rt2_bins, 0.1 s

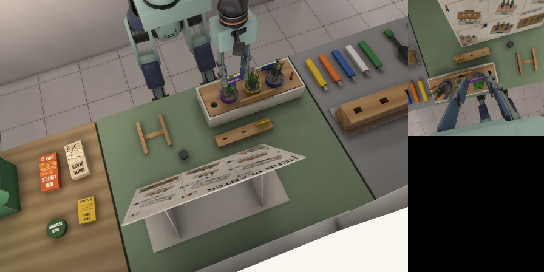R 513 72 217, 14 -1 -99, 0 -100 1, 45. Base. Camera 950 -140 891, -40 10 -91, 35 94 -5

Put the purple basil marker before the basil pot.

0 110 127 126 128 128 128 191 128 128 128
